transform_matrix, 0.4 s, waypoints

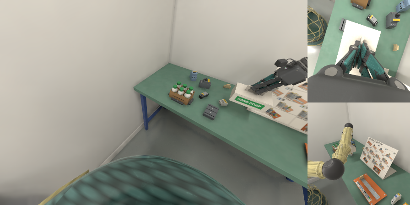R 684 -343 225, 13 40 -91, 96 -29 1, 5. Base. Camera 126 25 557, 65 22 -73, 33 -95 0
matrix: 0.256 0.958 0.129 0.684 0.873 -0.286 0.395 -0.343 0.415 0.012 -0.910 0.225; gripper: 0.005
base: 0.000 0.000 0.000

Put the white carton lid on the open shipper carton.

matrix: 0.252 0.953 0.167 0.703 0.865 -0.299 0.404 -0.193 0.435 0.043 -0.900 0.229; gripper: 0.000
base: 0.000 0.000 -0.001
